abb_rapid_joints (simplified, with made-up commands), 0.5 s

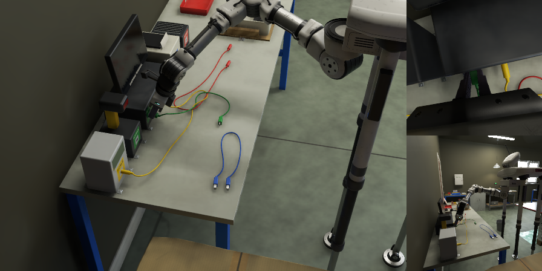R joints 30 104 -112 96 78 -56 70, 845 135 53, 41 3 -91, 4 -100 -1, 16. Torso joints 686. Base. Camera 203 1445 1314, 24 -68 -69, -95 -31 -2
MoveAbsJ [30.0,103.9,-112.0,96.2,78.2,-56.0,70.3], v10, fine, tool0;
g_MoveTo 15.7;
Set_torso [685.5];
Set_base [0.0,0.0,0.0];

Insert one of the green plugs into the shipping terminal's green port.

MoveAbsJ [30.1,103.9,-112.1,96.4,77.8,-55.8,70.7], v10, fine, tool0;
g_MoveTo 30.7;
Set_base [-0.2,0.0,0.0];
